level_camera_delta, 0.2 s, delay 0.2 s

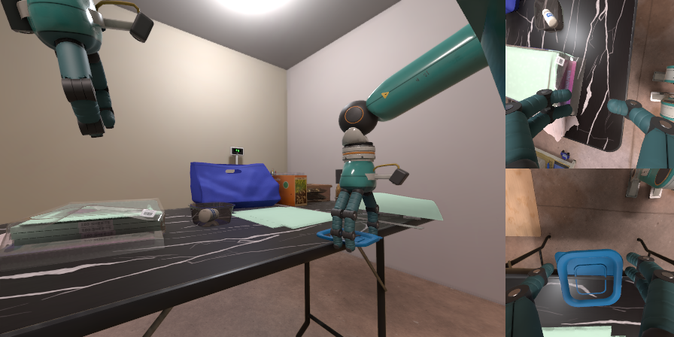R 212 118 419, -1 100 -1, -78 -2 -62, 106, tips 0 -62 146, 12 61 147, -12 61 147. L -188 -53 253, 2 91 40, 53 33 -78, 46, tips 0 32 130, 12 -31 131, -12 -31 131. Camera 126, 0 -4 100, 100 0 0

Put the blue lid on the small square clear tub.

R500500500500500500476t500512500i500488500m500488500 L500500500500500500501t500501501i500500500m500500500
